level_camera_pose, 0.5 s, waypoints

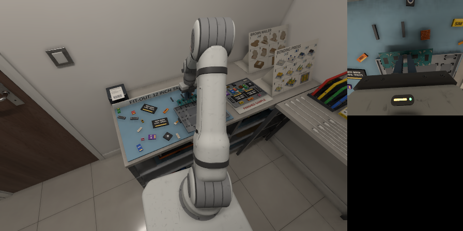R 89 633 652, 0 100 0, 91 0 42, 11. Base. Head -17 52. Camera 697, 0 78 62, 100 0 0
R522658413500600500591500542011 B500500500 E500500

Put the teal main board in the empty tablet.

R538662401500600500591500542008
